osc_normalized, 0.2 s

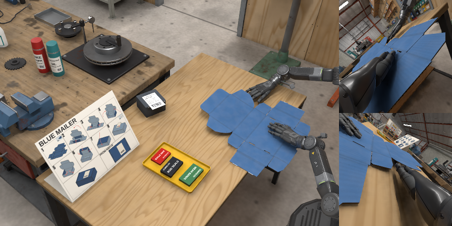R 617 -305 763, 20 30 -93, 57 74 36, 29, tips 56 104 74, 26 142 98, 5 154 102, -17 142 102, -40 123 85. L 424 -75 753, 29 -19 -94, -78 53 -35, 32, tips 55 -104 74, 27 -145 95, 4 -156 99, -18 -147 95, -40 -122 86. Base. Camera 431 1293 2093, 31 -67 -68, -91 -42 0

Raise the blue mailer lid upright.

[0.000, 0.000, 0.000, 0.000, 0.000, 0.000, 0.39, 0.000, 0.000, 0.000, 0.005, 0.006, -0.004, 0.000, 0.000, 0.000, 0.000, 0.000, 0.000, 0.000, 0.000, 0.000, 0.000, 0.000, 0.000, 0.000, 0.000, 0.000, 0.41, 0.000, 0.000, 0.000, 0.000, 0.000, 0.000, 0.000, 0.013, 0.009, 0.006, -0.003, -0.002, 0.004, 0.007, 0.006, 0.000, 0.000, 0.000]
